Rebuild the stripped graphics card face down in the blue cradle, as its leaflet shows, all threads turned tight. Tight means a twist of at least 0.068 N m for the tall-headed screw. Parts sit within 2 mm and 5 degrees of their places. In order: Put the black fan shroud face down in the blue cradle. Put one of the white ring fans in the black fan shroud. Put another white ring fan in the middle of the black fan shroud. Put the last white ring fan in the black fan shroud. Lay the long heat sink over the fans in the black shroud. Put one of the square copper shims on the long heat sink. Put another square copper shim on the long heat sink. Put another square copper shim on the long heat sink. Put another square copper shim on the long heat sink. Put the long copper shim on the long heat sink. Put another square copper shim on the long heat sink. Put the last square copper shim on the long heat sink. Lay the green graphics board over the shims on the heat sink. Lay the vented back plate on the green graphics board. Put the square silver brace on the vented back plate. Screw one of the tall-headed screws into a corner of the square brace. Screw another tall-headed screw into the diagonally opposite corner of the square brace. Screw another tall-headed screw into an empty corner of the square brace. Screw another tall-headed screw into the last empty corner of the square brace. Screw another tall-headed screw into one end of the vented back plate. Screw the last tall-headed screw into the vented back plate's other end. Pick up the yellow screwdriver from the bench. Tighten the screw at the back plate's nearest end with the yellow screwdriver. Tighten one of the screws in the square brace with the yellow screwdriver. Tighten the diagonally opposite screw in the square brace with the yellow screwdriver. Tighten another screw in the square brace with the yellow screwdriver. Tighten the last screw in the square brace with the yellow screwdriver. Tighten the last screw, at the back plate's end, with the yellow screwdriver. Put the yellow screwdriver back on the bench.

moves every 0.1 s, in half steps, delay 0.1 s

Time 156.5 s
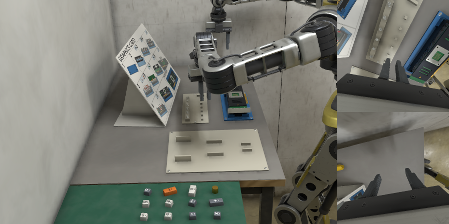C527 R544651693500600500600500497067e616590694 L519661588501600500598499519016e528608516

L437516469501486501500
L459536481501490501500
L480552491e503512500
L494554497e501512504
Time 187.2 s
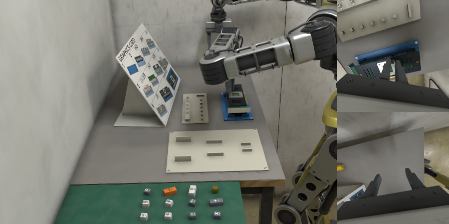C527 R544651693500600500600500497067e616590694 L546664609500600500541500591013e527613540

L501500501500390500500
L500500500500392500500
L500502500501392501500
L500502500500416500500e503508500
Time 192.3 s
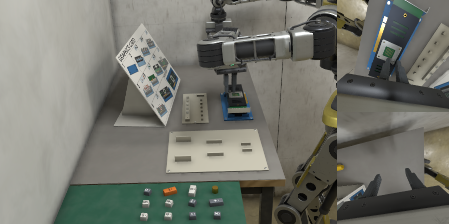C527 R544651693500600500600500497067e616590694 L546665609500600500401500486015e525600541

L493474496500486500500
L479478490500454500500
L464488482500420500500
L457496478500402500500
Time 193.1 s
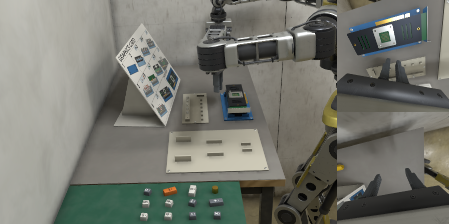C527 R544651693500600500600500497067e616590694 L534660603500600500452500412015e525599532

L455500476500396500500e502502473
L455502476500396500500e502500476
L454500478500398500500
L455498479501398501500
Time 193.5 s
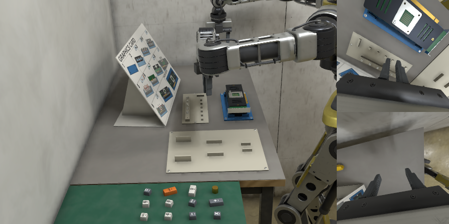C527 R544651693500600500600500497067e616590694 L523660598500600500537500407015e525599526

L455500476500396500500
L455502476500396500500
L454500478500398500500
L457500478500400500500
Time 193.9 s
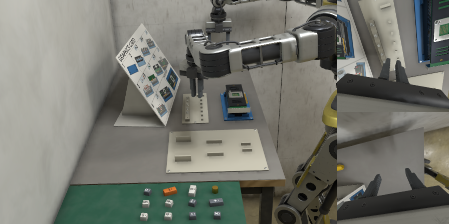C527 R544651693500600500600500497067e616590694 L513660593500600500592500461015e526600522

L460504478500406500500
L468522484500428500500
L480540491500452500500
L490552496500476500500
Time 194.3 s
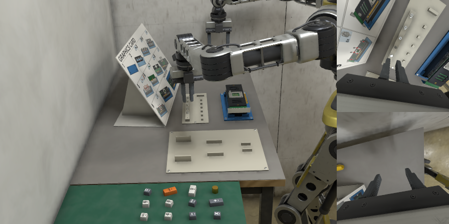C527 R544651693500600500600500497067e616590694 L505663589501600500598499521015e526601520

L496554498e501516504
L500542500
L500528500500500503500
L500514500
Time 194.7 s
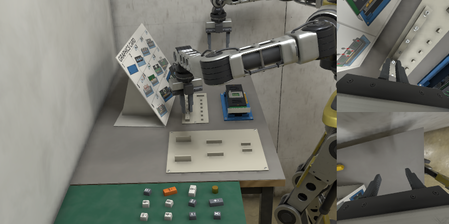C527 R544651693500600500600500497067e616590694 L505673588501600500596499528015e526605521

L501504501
hold
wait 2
L500500500500500500484
hold
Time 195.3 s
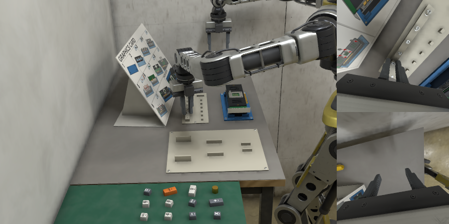C527 R544651693500600500600500497067e616590694 L505674588500600500596500528015e527605521

hold
hold
L500490500
L500476500
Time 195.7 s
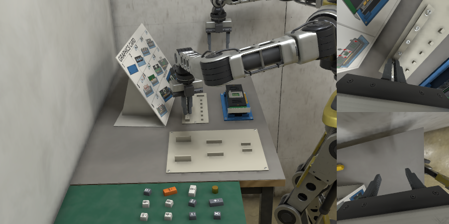C527 R544651693500600500600500497067e616590694 L505675588500600500596500528007e527605521

L500450500
L503422500500496500500
L524424505500474500500
L558458511499438499500
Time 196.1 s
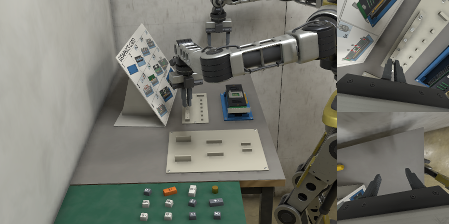C527 R544651693500600500600500497067e616590694 L505664588499600500596501529007e526601520

L580486517499412499500
L589498518501402499500e498500510
L589500518501402499500
L589500518500402497500
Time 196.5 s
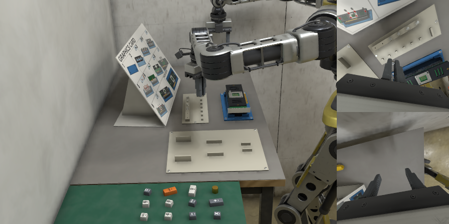C527 R544651693500600500600500497067e616590694 L520658592499600500564500577007e526600520

L590500519499400499500
L589500518499400499500
L587500519500402500500
L583504518500408500500
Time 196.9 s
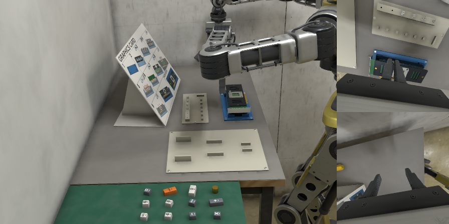C527 R544651693500600500600500497067e616590694 L540658596500600500496500600007e525602525

L573510516500416500500
L549516511501442499500
L523520503500474497500
L506516500499492499500
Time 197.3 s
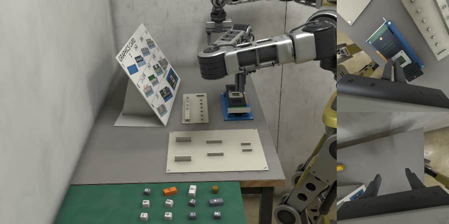C527 R544651693500600500600500497067e616590694 L555660599500600500441500581007e525606533

L500508500500498500500
hold
hold
hold
